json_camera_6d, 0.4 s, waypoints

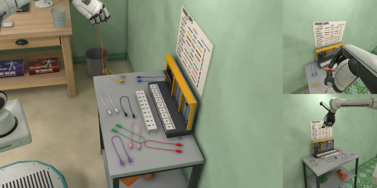R -213 -400 1618, 23 41 88, 84 38 -39, 0, tips 25 51 154, 26 79 157, 9 64 89, -14 61 79, -31 59 72. Base. Camera 2033, 4 -76 -65
{"arm": {"position": [-0.213, -0.400, 1.618], "rotation": [0.500, -0.827, 0.256, 0.836, 0.385, -0.392], "gripper": 0.000, "thumb": [0.025, 0.051, 0.154], "index": [0.026, 0.079, 0.157], "middle": [0.009, 0.064, 0.089], "ring": [-0.014, 0.061, 0.079], "little": [-0.031, 0.059, 0.072]}, "base": [0.000, 0.000, 0.000]}

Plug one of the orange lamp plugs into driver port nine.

{"arm": {"position": [-0.214, -0.413, 1.606], "rotation": [0.500, -0.827, 0.257, 0.836, 0.384, -0.391], "gripper": 0.000, "thumb": [0.025, 0.059, 0.151], "index": [0.027, 0.072, 0.153], "middle": [0.009, 0.064, 0.088], "ring": [-0.015, 0.062, 0.078], "little": [-0.030, 0.059, 0.073]}, "base": [0.000, 0.000, 0.000]}
